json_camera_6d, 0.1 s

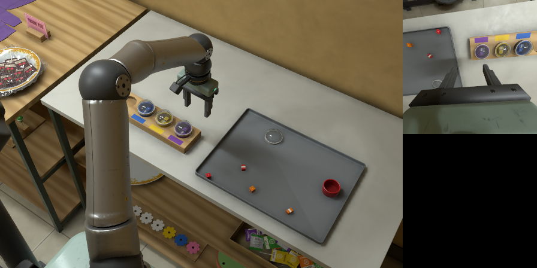R -11 -78 1383, -1 63 77, -81 -45 36, 61. Base. Camera 1181, 1 -64 -77
{"arm": {"position": [-0.011, -0.078, 1.383], "rotation": [-0.583, 0.626, -0.517, -0.813, -0.455, 0.364], "gripper": 0.061}, "base": [0.000, 0.000, 0.000]}

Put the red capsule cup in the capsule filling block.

{"arm": {"position": [0.032, -0.074, 1.358], "rotation": [-0.583, 0.624, -0.520, -0.813, -0.453, 0.367], "gripper": 0.061}, "base": [0.000, 0.000, 0.000]}
